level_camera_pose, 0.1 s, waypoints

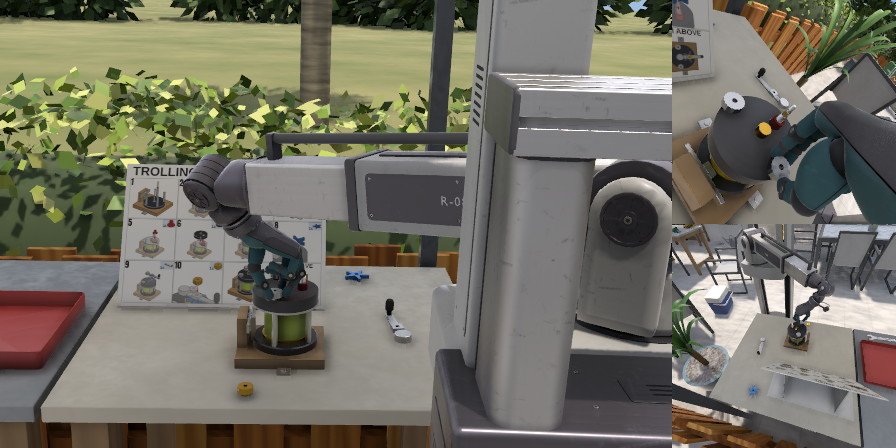R -88 483 1207, 0 100 1, 91 -1 41, 14, tips 3 33 120, 24 61 122, 6 63 122, -8 29 69, -17 31 59. Base. Camera 621, 1 29 96, 100 -3 0
R478621552500600501591499541014t500500500i500500500m500500500r500500500l500500500 B500500500

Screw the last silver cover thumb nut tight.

R478621552500600500591500542015t503499501i500501500l500500501
